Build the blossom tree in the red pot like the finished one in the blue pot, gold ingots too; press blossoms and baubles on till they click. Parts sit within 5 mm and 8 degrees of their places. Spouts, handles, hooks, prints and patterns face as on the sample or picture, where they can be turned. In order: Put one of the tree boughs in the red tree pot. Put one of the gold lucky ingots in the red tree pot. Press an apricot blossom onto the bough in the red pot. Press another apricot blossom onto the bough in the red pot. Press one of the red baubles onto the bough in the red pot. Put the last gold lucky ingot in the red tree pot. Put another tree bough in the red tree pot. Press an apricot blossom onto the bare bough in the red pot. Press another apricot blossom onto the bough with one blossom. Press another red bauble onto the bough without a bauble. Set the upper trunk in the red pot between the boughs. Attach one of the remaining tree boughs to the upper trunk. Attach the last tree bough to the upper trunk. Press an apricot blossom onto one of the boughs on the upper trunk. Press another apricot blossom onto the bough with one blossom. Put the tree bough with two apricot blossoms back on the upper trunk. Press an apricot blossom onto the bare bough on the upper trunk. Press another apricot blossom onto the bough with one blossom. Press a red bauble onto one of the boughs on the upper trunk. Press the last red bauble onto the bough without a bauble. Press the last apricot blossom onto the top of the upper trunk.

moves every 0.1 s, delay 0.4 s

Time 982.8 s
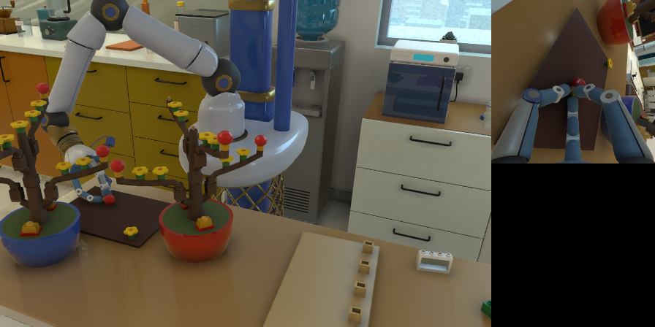C525 R412640502560559446464460416010t500486646i509505644m488507646e415534552

hold
hold
R499499500505500506500
R499499501510500511500
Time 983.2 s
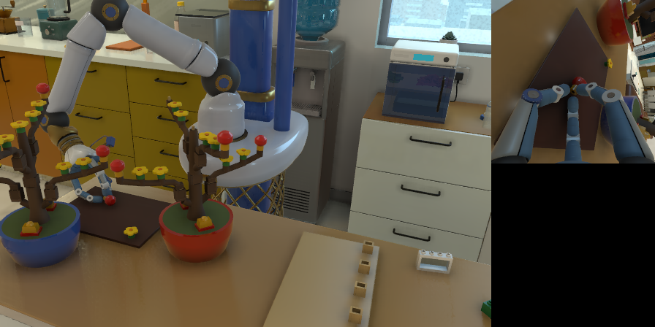C525 R412640502560559446464460416013t500485646i513507646m487507645e415534552

R501499501512500513500
R500499500511500512500t500499500i501500500
R499499500507500507500
Rm499500501
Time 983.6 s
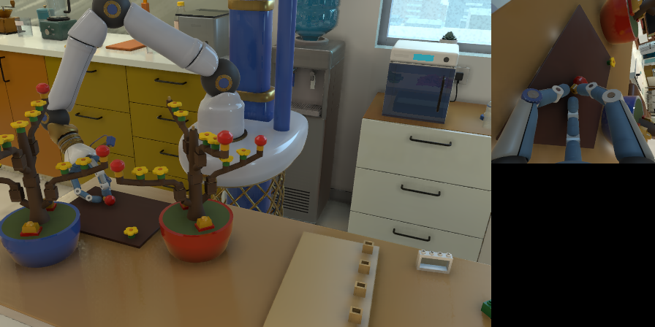C525 R412640502557565449466462414014t500485646i513508646m487508645e416532551

hold
Ri499500500
hold
hold
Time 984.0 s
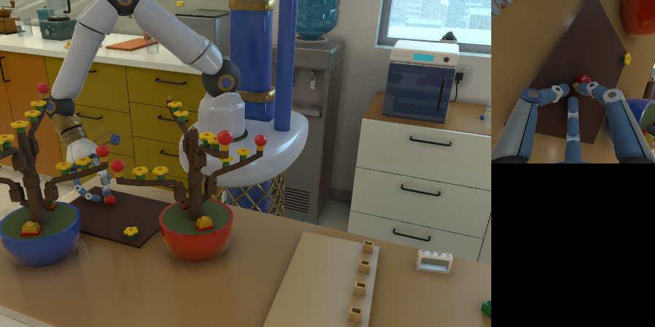C525 R411640502547578458471469410016t500485646i515508646m487508645e424524547

hold
R500498501t500497501i502502500m497502500
R499495502t500492501i507504500m493504500
R498492502t500492501
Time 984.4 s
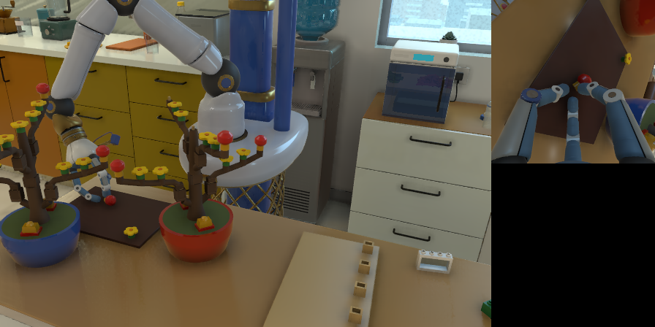C525 R411640502547578458471469410016t500484646i515508646m486508646e424524546

R498490501501500501500m495503500
R501490499503501502500
R504491497506503504500t500499500
R506492495509504507500
